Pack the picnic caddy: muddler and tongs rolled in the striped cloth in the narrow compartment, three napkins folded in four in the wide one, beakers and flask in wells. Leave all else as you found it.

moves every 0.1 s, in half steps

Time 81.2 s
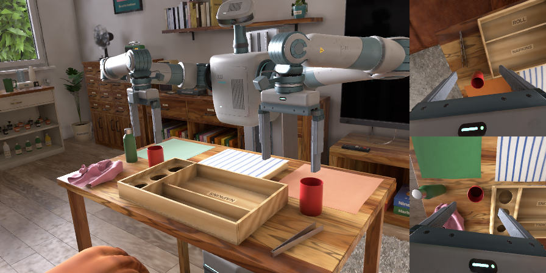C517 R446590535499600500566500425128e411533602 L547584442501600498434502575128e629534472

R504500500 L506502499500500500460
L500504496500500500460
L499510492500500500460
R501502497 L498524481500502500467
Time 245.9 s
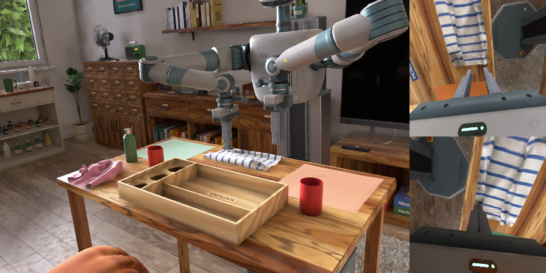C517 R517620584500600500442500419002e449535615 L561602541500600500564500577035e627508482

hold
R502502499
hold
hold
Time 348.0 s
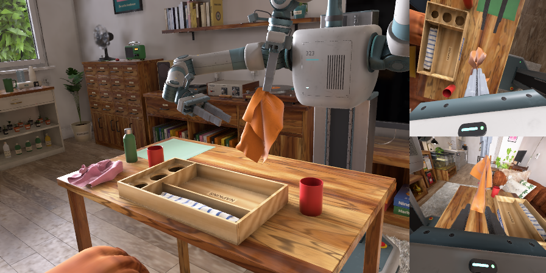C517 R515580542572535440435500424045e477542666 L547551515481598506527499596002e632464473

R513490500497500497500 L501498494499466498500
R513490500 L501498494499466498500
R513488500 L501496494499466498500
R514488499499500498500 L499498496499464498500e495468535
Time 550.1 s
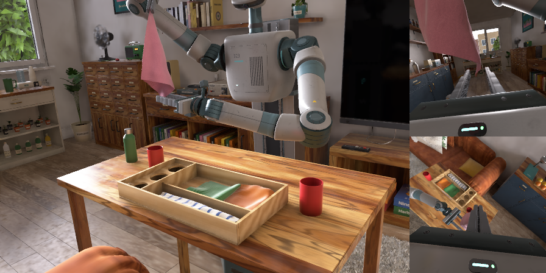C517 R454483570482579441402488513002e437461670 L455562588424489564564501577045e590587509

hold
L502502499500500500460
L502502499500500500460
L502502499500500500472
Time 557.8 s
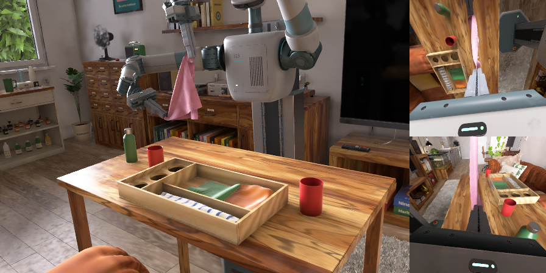C517 R456582591568540439429516431002e416535710 L489525564516598487564500577002e570447547

hold
hold
R504504499
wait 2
R504504499500500500538
hold
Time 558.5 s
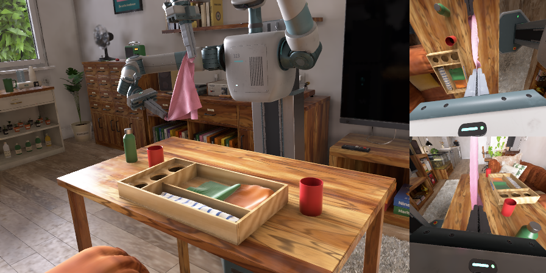C517 R456583591568540439429515431006e416535710 L489525564516598487564500577002e570447547

hold
hold
hold
hold
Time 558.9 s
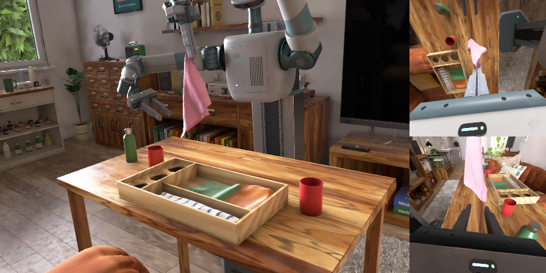C517 R456583591568540438429515431040e416535711 L489525564516598487564500577002e570447547

hold
L505500496498502501500
R504502499501498502500 L505500496498504501500
R503502497 L505500496498512501500
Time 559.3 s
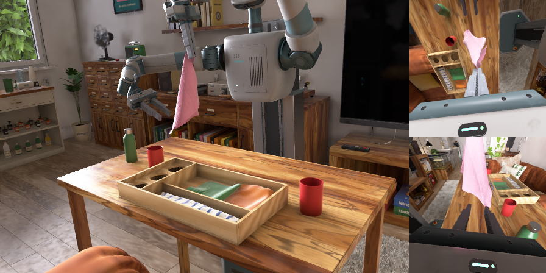C517 R456583592568540439429515431040e416535711 L489525563515598487565500576002e571447547

R502500499500496503500 L506500498500520500500
R499500498500494503500 L506500498501528502500
R497500500497494503500 L509500498500534503500
R497500500497494503500 L509500498500536503500e442506537
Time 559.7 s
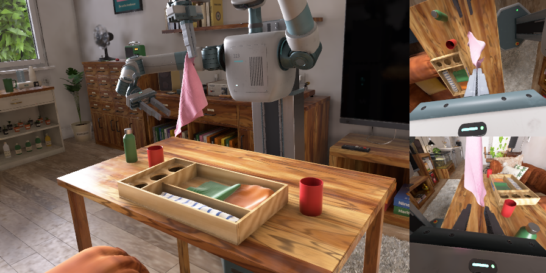C517 R455582592569540440431514429040e416535710 L490525564513598485575501567002e572447545

R498500501497494503500 L509498498500538503500
R498498501497492503500 L507498499498540501500
R496498501497492503500 L507498499498540501500
R496498498497492503500 L507500499497540503500
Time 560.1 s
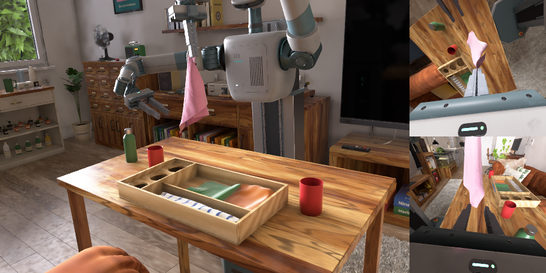C517 R454582592571539442434511426040e415535709 L491524564508598482588502548002e575448542

R496498498497494503500 L507500499498540501500e440504537
R498498501497494503500 L507498499496540501500
R497498503497494503500 L509498498496540501500
R497498503497492503500 L507498499496540501500
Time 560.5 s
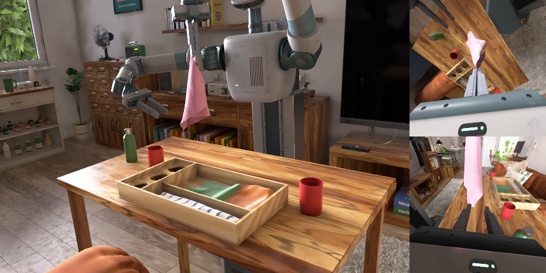C517 R453581593573538443436508424040e415536709 L491524565503598479596503527002e577448540

R497500500497492503500 L509500498496540498500
R499500498497492503500 L509500498496540498500
R497500500496494501500 L507498496494540499500e435500538
R496498501496494501500 L507498499494540499500e437498539
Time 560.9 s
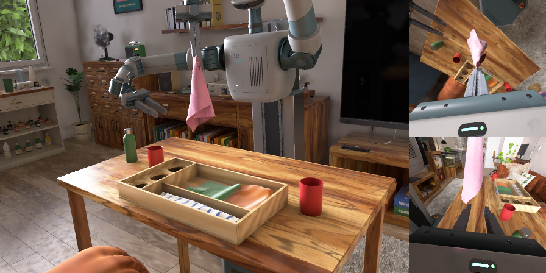C517 R452580593575538445439506421040e415536708 L492524565498597477600503504002e579450537

R496498501496494501500 L507498499493540501500
R497498500497494503500 L508498501493540498500
R497498500497494503500 L507498499493540498500
R499498498498494501500 L507498499493540498500
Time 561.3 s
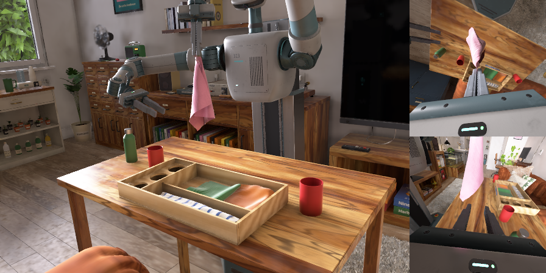C517 R450580593576537447442503419040e415536707 L492524565493596474598502481002e580451535

R500498497497492500500 L507500499494540499500e439500532
L509500498497540500500
R506500495498492501500 L509500498500542500500
R508498494500492500500 L509498498501542502500
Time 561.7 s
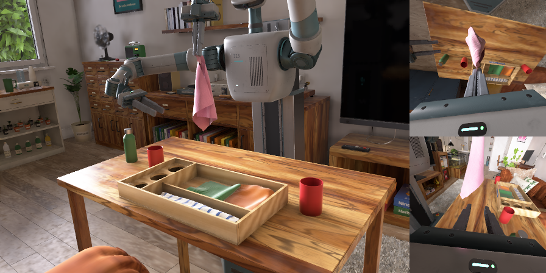C517 R450579593578536449445502417040e414536705 L493524566488596474591501459002e583453532

R509498492500492500500 L509498498503542503500e446508513
R508498491500492500500 L509498498503542503500e449508514
R508500491500492500500 L509498498503542503500e446506513
R509500492500492500500 L510498500500542503500
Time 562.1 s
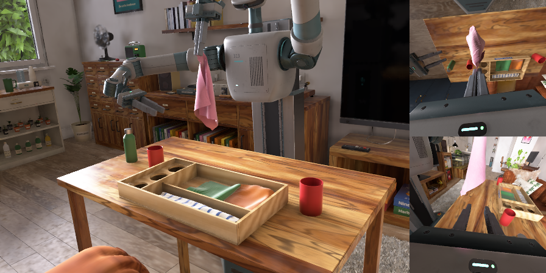C517 R451579592581535453449501414040e413537702 L494523566481596479579502438002e587457526

R509500492500492500500 L509498498500542503500
R509500492500492500500 L509500498498542504500
R509500492500492500500 L509500498499542506500
R509498492499492498500 L509500498499540506500
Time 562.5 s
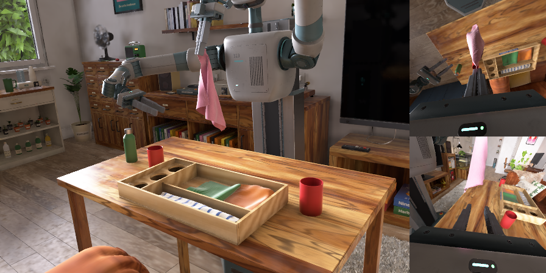C517 R451578591583535456453501412040e412537699 L495523566474595484562504421002e591461520

R509498492499494498500 L509498498498542507500e446504513
R509498492499494498500 L508498501498542507500
R508500494499492498500 L508498501495542507500
R509500492499492498500 L510498500495540507500
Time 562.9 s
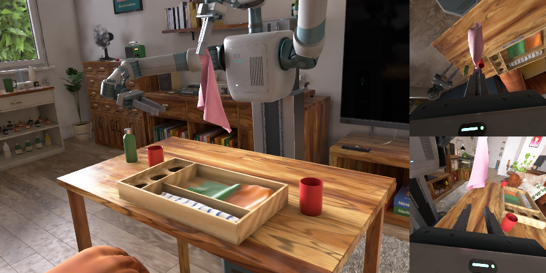C517 R452577590585533459456501410040e412537696 L496523566467594489541504409002e595466516

R508500491499492498500 L509498498495540507500
R509500492499492498500 L509500498496540508500
R509500492499494498500 L509500498495540509500e442500511
R508500494499494498500 L507498499495536509500
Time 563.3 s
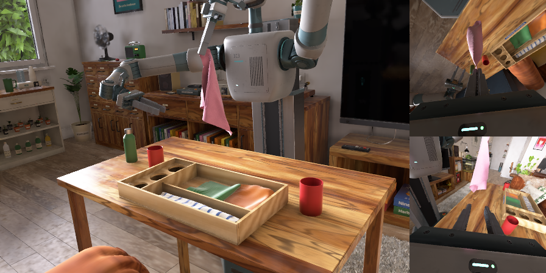C517 R453577589587532462460500408040e411538693 L497523567462592495520503402002e598472511

R508500494499494498500 L507498499494530508500
L507500499497522505500
Re503506516 L506500498498514504500
hold
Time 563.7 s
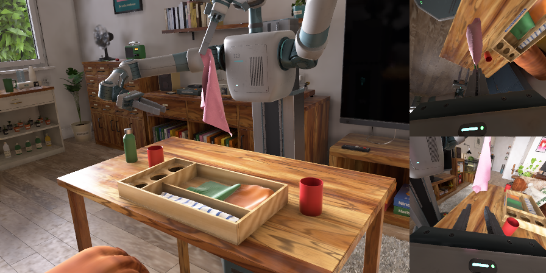C517 R453577589588531464463500407040e411538691 L497522567458591498505500400002e600475509

L503500497
hold
hold
hold
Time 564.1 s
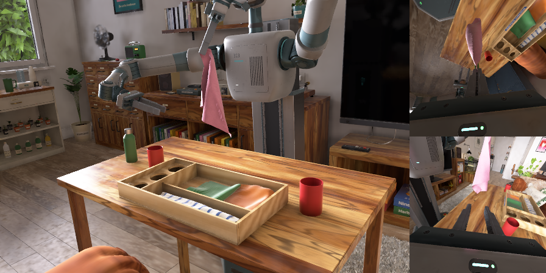C517 R453577589588531464463500407040e411538690 L497522567457590498504500400002e601475508

hold
L505498496
hold
hold
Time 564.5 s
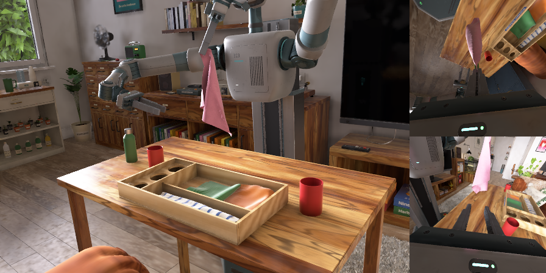C517 R453577589588531464463500407040e411538690 L497522567457590498504500400002e601475508

hold
hold
hold
hold
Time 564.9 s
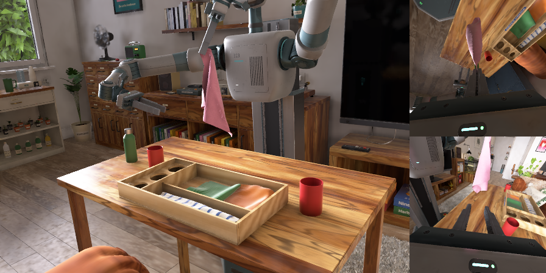C517 R453577589588531464463500407040e411538690 L497522567457590498504500400002e601475508

hold
hold
hold
hold
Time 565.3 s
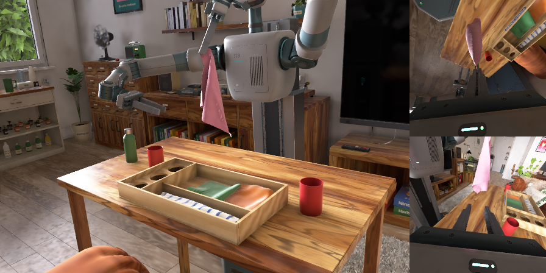C517 R453577589588531464463500407040e411538690 L497522567457590498504500400002e601475508

hold
R506500498 L505500496499502498500
R507500496502500499500 L505500496499502496500
R509500495 L503500497500502490500
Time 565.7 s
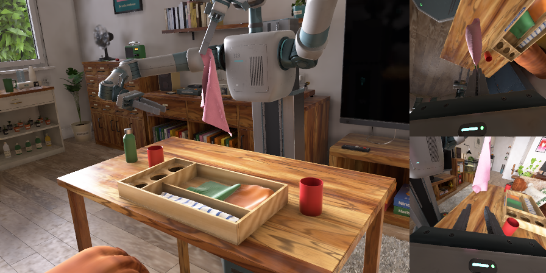C517 R454577588588531464463500407040e411538690 L497522567458591498504500400002e600475509

R512498493500500497500 L503500497500500484500
R515498490 L503500497498502478500
R518496488499498498500 L503500497498502473500
R521496488499498498500 L503500497499504470500
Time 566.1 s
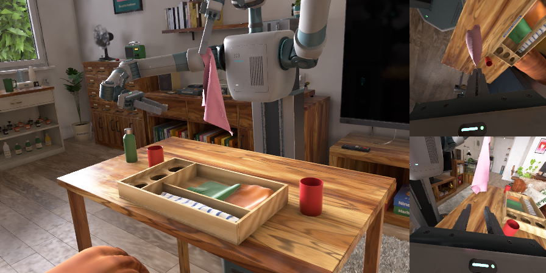C517 R456576587589529464463500407040e411538689 L497522567470595498503499400002e595473511

R521494488499498496500 L503500497499504467500
R523494487 L503500497499506467500
R523494487499500496500 L504500499499506467500e367466571
R523494487 L504500499499506467500
